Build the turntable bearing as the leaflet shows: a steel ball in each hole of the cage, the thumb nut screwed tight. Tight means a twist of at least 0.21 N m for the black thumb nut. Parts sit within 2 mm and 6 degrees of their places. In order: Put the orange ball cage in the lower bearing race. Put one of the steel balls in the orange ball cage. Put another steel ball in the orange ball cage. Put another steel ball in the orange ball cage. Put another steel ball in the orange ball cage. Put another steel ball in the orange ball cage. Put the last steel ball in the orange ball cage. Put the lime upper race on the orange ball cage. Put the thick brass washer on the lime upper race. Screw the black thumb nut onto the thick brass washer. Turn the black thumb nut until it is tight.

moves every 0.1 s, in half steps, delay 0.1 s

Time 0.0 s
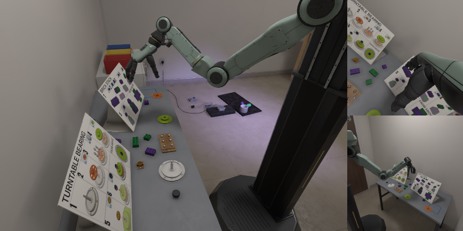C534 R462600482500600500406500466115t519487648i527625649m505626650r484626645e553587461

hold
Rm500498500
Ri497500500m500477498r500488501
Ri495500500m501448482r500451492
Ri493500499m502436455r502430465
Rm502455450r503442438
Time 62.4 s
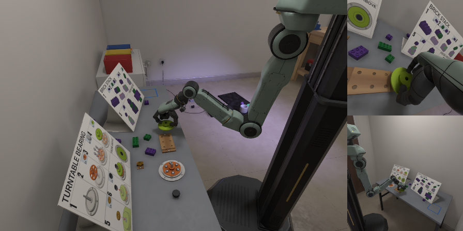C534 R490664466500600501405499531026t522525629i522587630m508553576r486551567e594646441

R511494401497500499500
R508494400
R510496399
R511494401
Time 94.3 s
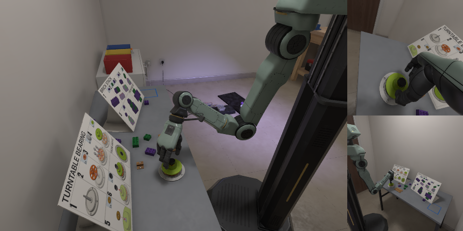C534 R498659399500600500450500414064t523508648i524611650m506570632r487548580e583644436

Rt497490498i504505499m501528502
hold
Rm500506500
Rt499501500i500498501m500499500
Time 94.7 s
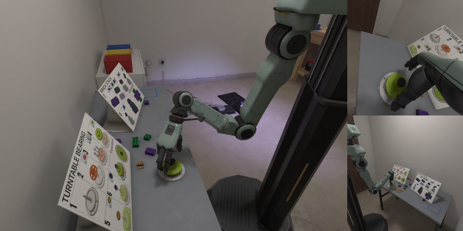C534 R498659399500600500450500414115t520487648i531624649m508625650r487548580e583644436

R500508500t500504501i500494501m500495500
R502522499t500507501i500491501m500492500
R502520499t500509501i500491499m500490500
R500508500t500510500m500490500
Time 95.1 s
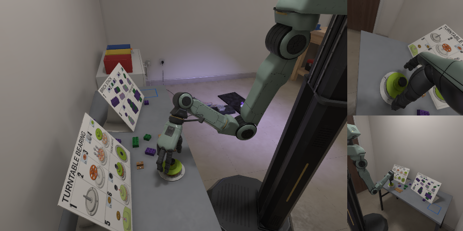C534 R498661399500600500450500414109t520491648i530617652m508621650r487548580e584644436

Rt499510500i500495499m500489500
Rt500511500i500493500m500489500
Rt500511500i500490500m500489500
Rt500511500i500489500m500490500
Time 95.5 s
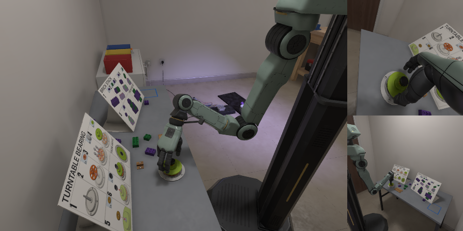C534 R498662399500600500450500414084t519504649i530608650m508607650r487548580e585645436

Rt500511500i500489500m500490500
Rt500510500i500490500m500489500
Rt500510500i500490500m500489500
Rt500509500i500489500m500495500
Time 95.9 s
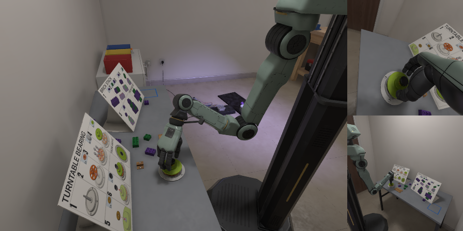C534 R498662399500600500450500414057t520518649i530594650m508593650r487548580e585645436

Rt500508500i500495500m500495500
Rt500503500i500496500
Rt500499500i500499500m500499500
Rt501508498i500494499m500496498r500500498
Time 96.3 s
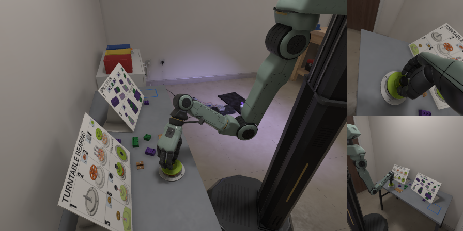C534 R498662399500600500450500414040t520527649i530585650m508586650r487548580e585645436

Rt500502500i500498500m500498500r499500500
Rt500504500i500496500m500496500r500500501
Rt499497501i500496501m501497501r500500501
Ri500495500m501495500
Ri500494500m500495500
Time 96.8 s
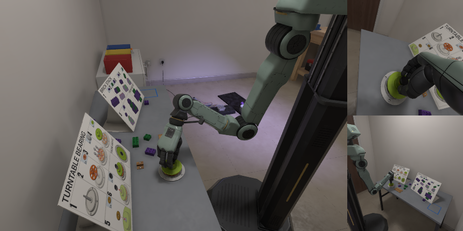C534 R498662399500600500450500414031t520530649i530579650m508581650r487548580e585645436

Rt500499500i500494500m500495500
Rt500503500i500498500m500499500
Rt501517496i499493497m500494497r500500498
Rt503531490i498486494m499487494r500500496
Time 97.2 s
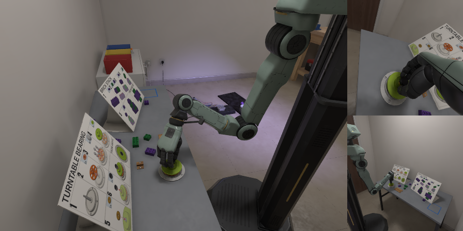C534 R498662399500600500450500414027t519530649i531575651m508577650r487548580e585645436

Rt503533488i498484494m499485493
R500498500500516500500t503532488i497484494m499484493r500500496
R497498499500540500500t504535487i497483494m499482492r500500497
R497498499500552500500t505536486r500500497
